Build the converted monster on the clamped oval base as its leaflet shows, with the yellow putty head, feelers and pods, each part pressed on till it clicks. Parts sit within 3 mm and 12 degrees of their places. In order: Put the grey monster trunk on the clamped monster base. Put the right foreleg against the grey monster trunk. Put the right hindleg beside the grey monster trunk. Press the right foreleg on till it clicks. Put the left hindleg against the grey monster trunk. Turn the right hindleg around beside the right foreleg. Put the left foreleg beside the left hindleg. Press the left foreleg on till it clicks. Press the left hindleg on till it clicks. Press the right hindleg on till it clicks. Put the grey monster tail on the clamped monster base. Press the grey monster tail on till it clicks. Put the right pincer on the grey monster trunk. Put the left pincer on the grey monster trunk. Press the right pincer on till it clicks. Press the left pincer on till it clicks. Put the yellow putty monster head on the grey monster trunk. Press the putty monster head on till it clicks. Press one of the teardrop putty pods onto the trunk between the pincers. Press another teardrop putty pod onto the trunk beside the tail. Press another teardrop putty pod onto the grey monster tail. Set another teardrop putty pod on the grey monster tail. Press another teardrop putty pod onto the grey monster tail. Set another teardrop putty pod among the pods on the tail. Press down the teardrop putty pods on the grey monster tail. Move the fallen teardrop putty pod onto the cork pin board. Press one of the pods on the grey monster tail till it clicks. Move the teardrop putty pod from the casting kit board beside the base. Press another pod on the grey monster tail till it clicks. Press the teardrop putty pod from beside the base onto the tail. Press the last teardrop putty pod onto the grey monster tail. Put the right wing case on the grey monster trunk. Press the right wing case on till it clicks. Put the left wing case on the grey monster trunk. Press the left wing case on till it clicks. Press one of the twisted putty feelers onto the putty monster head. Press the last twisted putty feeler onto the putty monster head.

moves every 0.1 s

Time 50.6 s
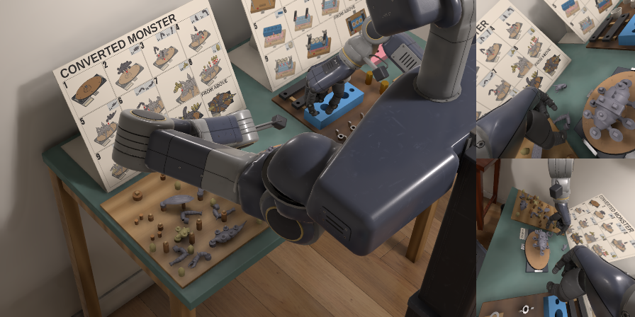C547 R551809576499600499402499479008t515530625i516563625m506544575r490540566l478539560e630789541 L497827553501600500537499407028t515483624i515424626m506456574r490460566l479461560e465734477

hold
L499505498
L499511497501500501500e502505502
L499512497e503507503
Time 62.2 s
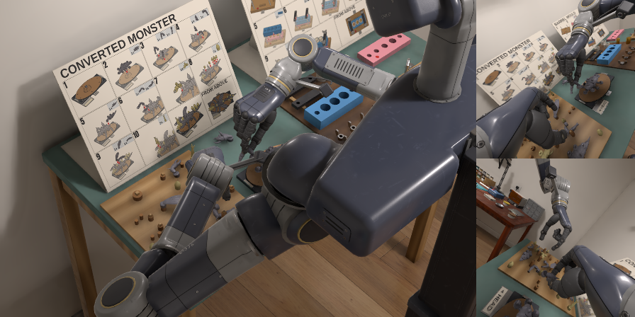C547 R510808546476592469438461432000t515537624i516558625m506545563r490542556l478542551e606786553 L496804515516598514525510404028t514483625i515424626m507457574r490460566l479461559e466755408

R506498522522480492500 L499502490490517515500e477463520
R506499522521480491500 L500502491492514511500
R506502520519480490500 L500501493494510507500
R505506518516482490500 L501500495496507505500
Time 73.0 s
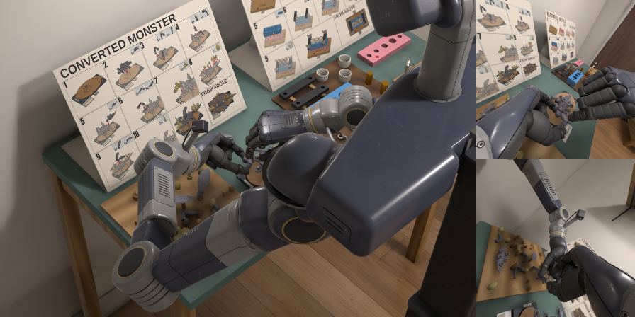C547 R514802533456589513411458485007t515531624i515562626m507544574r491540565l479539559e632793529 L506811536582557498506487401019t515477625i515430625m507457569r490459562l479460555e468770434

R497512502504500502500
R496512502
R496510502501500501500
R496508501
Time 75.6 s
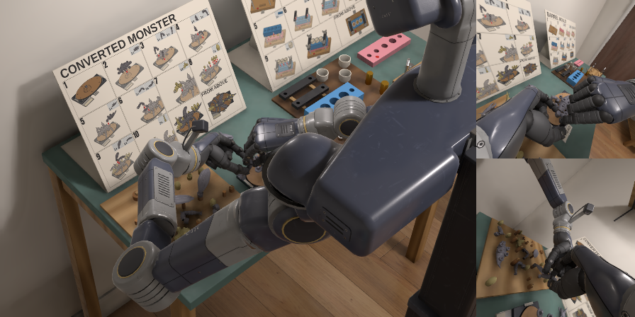C547 R511808535454587516412456483000t515535625i516555626m507544564r490541557l478541552e633792529 L506811536582557498506487401021t515478625i515427625m507457569r490459562l479460555e468770434

Lt500505500i500497500m500500502r500500502l500500502
Rr500502499 Lm500500504l500501502
Lr500500502l500501503
Lr500500502l500500502
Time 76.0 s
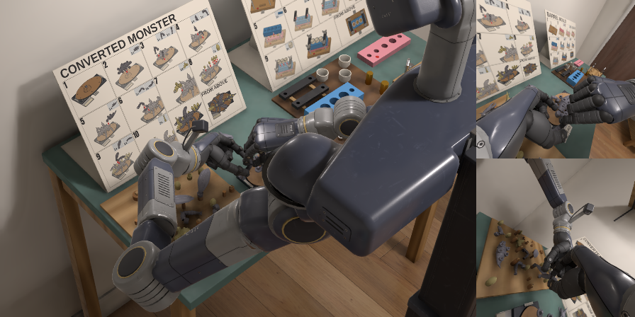C547 R511808535454587516412456483000t515535624i516555626m507545563r490543556l478542551e633792529 L506811536582557498506487401027t515483625i515424625m507457573r490459564l479461558e468770434

Lm500500501l500500502
hold
L500499499r500501501
L498497499
L494495500
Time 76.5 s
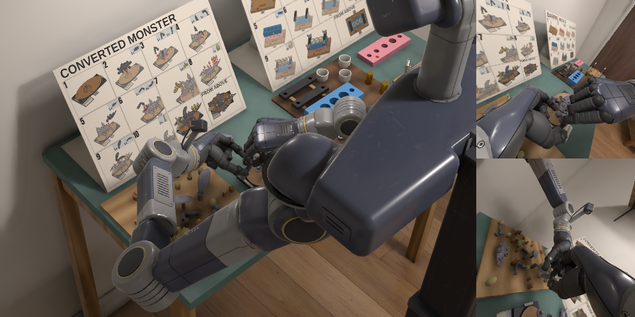C547 R511808535454587516412456483000t515535624i516555626m507545563r490543556l478542551e633792529 L505810536582557498506487401027t515483625i515424625m507457574r490460566l478461560e468770434

L488491500
L484487499
L482485496499499503500
L485485490497497507500
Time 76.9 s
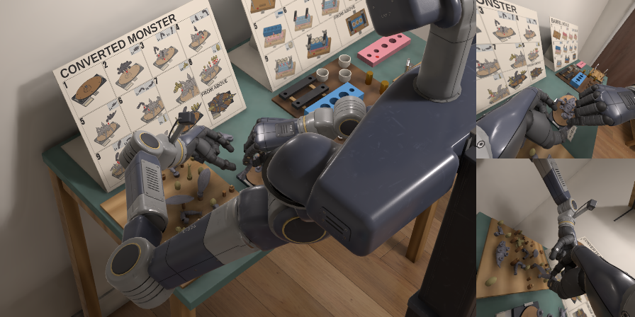C547 R511808535454587516412456483000t515535624i516555626m507545563r490543556l478542551e633792529 L498805535580560498508486401027t515483625i515424625m507457574r490460566l478461560e466766434

L496488480493494514500
R502499500501499499500 L506493471491492520500
R508496502502498495500 L511495465491489524500
R514495506503497491500e494501504 L513496463491488525500
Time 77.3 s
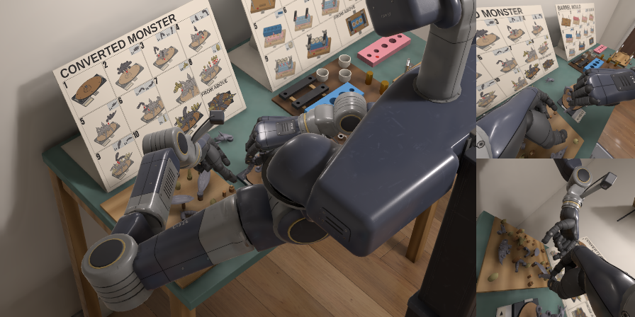C547 R513807536458589517410461480000t515535624i516556626m507545563r490543556l478542551e632792530 L499803522558581499527479406028t515483625i515424625m507457574r490460566l478461560e459751423

R521496510505495485500 L515496463492487525500
R526499513507494480500 L515496464493486525500
R529505515507493477500 L513496466495486525500
R528511515506493478500 L512497468497486524500
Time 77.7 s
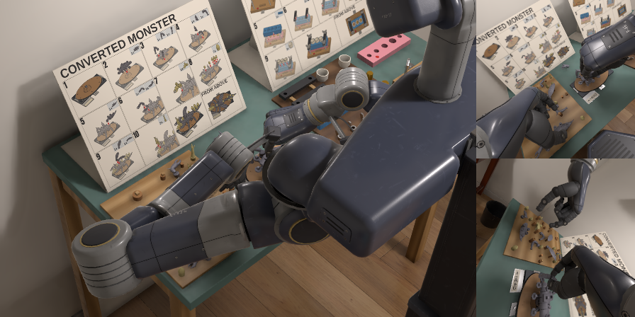C547 R525808542484596523405491469000t515535624i516556626m507545563r490543556l478542551e629791537 L504802507525597499552486416027t515483625i515424625m507457574r490460566l478461560e456740422

R518520509503496486500 L510497472498487521500
R507527503 L508497477499489517500
R502524500500500499500 L506499483499492512500
R501516499 L504500488499495508500
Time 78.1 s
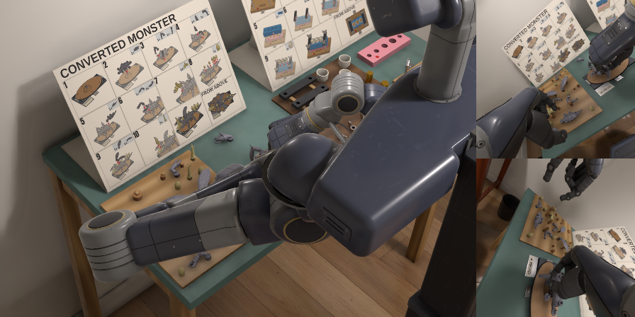C547 R528818544492597524406500467000t515535624i516556626m507545563r490543556l478542551e630790539 L506801498503600501566499425027t515483625i515424625m507457574r490460566l478461560e456747433

L503500494499497504500
R501502499
hold
hold
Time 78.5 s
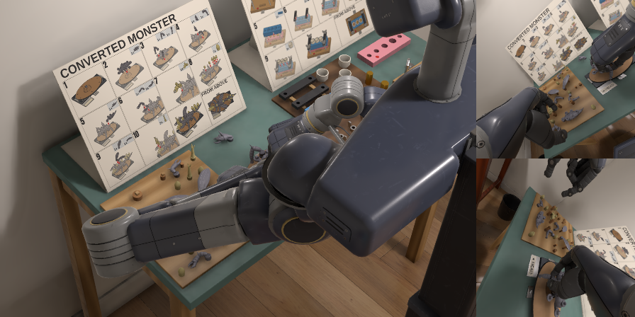C547 R528820544491597524406500467000t515535624i516556626m507545563r490543556l478542551e631790539 L506801498501600500567500426027t515483625i515424625m507457574r490460566l478461560e457749436

R500499500500501501500
hold
R501499499499502501500
R501499499499502501500
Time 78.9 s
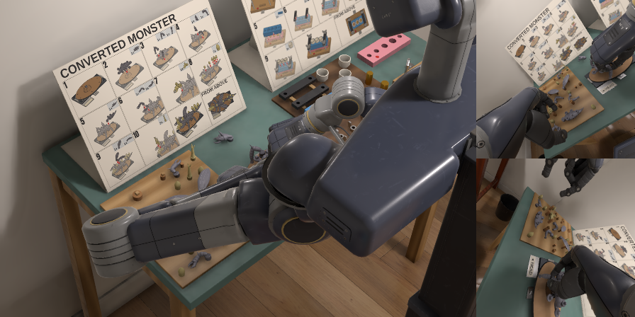C547 R528819544491597524405499468000t515535624i516556626m507545563r490543556l478542551e631790538 L506801497501600500567500426027t515483625i515424625m507457574r490460566l478461560e457749436

R501499500499502502500
R501500500499502502500t502511497i501490497
R501500499499502501500
R501499499500502501500t503512496
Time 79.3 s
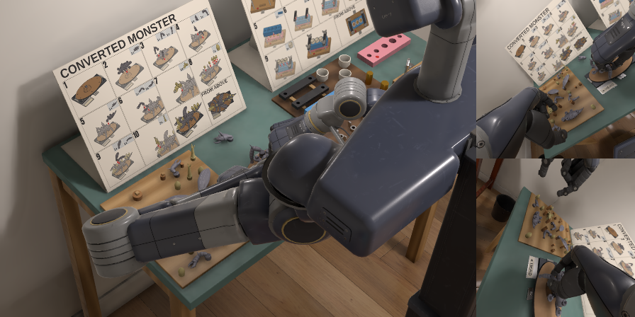C547 R528819544489597522404496472000t516536624i516556626m507545563r490543556l478542551e632790537 L506801497501600500567500426027t515483625i515424625m507457574r490460566l478461560e457749436

R501499499500502502500 L500500499
R501499499499502502500
R501499499499502501500t501510497
R500499499499502501500
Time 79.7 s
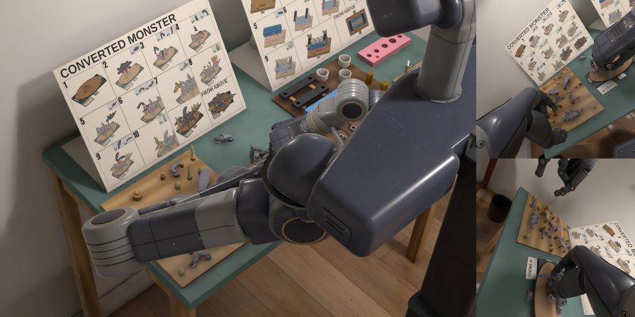C547 R528819543488597522403494475000t517536624i516557626m507545563r490543556l478542551e633790535 L506801497501600500567500426027t515483625i515424625m507457574r490460566l478461560e457749436

R500500500499502501500
R501500500499502501500
hold
R501499499500501501500t499510497i502488496
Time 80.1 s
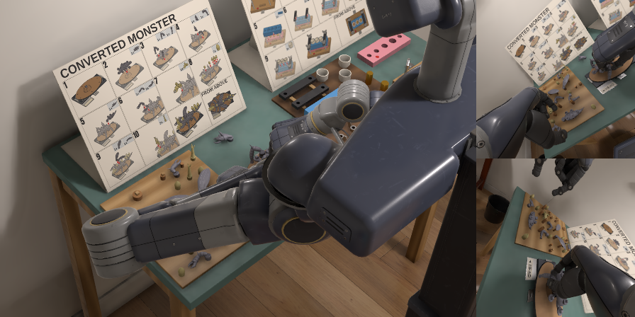C547 R528819544487597521403492477000t517536624i516557626m507545563r490543556l478542551e634790535 L506801497501600500567500426027t515483625i515424625m507457574r490460566l478461560e457749436

R501500499
R501502499e500501496
R501503499
R500503499
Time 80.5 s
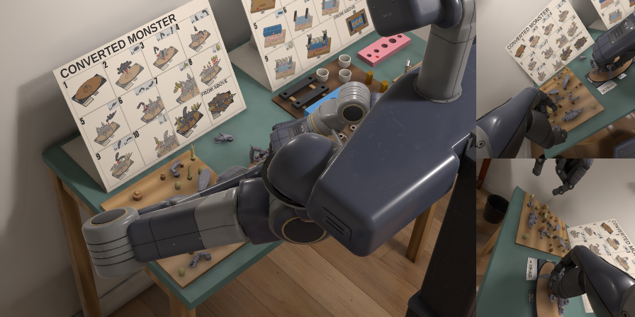C547 R528820543487597521403492477000t515536624i516556626m507545563r490543556l478542551e634790533 L506801497501600500567500426027t515483625i515424625m507457574r490460566l478461560e457749436

R500503501
R501503501
hold
R501500500
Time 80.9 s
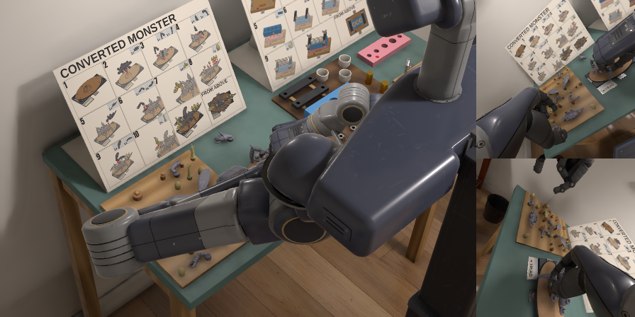C547 R528821544487597521403492477000t515536624i516556626m507545563r490543556l478542551e635790534 L506801497501600500567500426027t515483625i515424625m507457574r490460566l478461560e457749436

hold
hold
Rt501505498i501494498
Rt499500500i500499500
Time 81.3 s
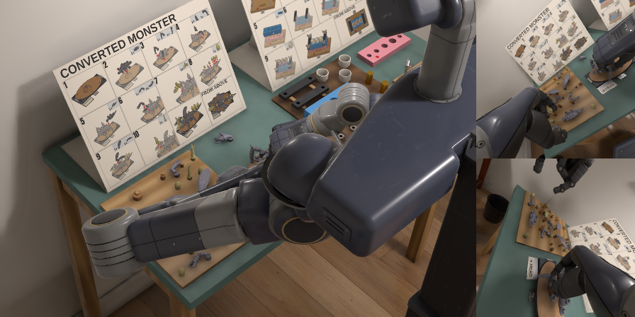C547 R528821544487597521403492477000t515535624i516557626m507545563r490543556l478542551e634790534 L506801497501600500567500426027t515483625i515424625m507457574r490460566l478461560e457749436

Rt500499500i500502500
Rt500498500i500503500
Rt500497500i499504500
Rt500495500i499506500m500500502r500499502l500499501
